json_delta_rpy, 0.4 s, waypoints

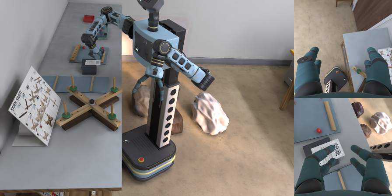R 240 -401 156, -46 -28 -85, -64 76 9, 37, tips 19 -26 131, 19 26 131, -19 27 131, -19 -26 131. L 401 470 436, 42 24 -88, 73 -67 16, 112, tips 19 66 131, 19 -66 131, -19 -66 131, -19 66 131. Base. Camera 1019 1271 1196, -48 -63 -61, -83 56 7

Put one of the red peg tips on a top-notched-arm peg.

{"right": {"position": {"x": -26.9, "y": -171.8, "z": -56.5}, "rotation": {"roll": 0.6, "pitch": -7.8, "yaw": 28.0}, "thumb": {"thumb_x": 0.0, "thumb_y": 0.7, "thumb_z": -0.2}, "index": {"index_x": 0.0, "index_y": 0.6, "index_z": 0.3}, "middle": {"middle_x": 0.0, "middle_y": -0.1, "middle_z": 0.0}, "ring": {"ring_x": 0.0, "ring_y": 0.8, "ring_z": 0.4}}, "left": {"position": {"x": 0.0, "y": -0.1, "z": 0.0}, "rotation": {"roll": 0.0, "pitch": 0.1, "yaw": 0.0}}, "base": {"forward": 0.1, "left": -0.1, "turn_left": 0.0}}
